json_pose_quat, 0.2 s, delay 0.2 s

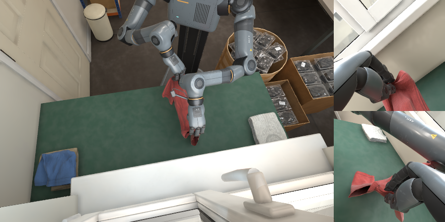R 443 24 230, -4 -3 -100, 47 88 -4, 0, tips 16 45 121, 24 56 124, 6 57 124, -13 51 121. L 709 182 233, 24 13 -96, -86 -43 -28, 0, tips 16 -40 122, 24 -53 125, 6 -51 125, -13 -48 121. Base. Camera 940 134 974, -36 -11 -93, -33 94 1
{"right": {"position": [0.443, 0.024, 0.230], "rotation": [0.015, -0.241, -0.970, 0.017], "gripper": 0.000, "thumb": [0.016, 0.045, 0.121], "index": [0.024, 0.056, 0.124], "middle": [0.006, 0.057, 0.124], "ring": [-0.013, 0.051, 0.121]}, "left": {"position": [0.709, 0.182, 0.233], "rotation": [0.122, -0.843, 0.520, -0.069], "gripper": 0.000, "thumb": [0.016, -0.040, 0.122], "index": [0.024, -0.053, 0.125], "middle": [0.006, -0.051, 0.125], "ring": [-0.013, -0.048, 0.121]}, "base": [0.000, 0.000, 0.000]}

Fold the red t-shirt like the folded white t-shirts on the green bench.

{"right": {"position": [0.450, 0.010, 0.283], "rotation": [0.017, -0.225, -0.974, 0.019], "thumb": [0.022, 0.072, 0.106], "index": [0.022, 0.036, 0.115], "middle": [0.006, 0.046, 0.119]}, "left": {"position": [0.715, 0.166, 0.285], "rotation": [0.152, -0.832, 0.527, -0.084], "thumb": [0.022, -0.073, 0.105], "index": [0.022, -0.029, 0.113], "middle": [0.006, -0.039, 0.119]}}
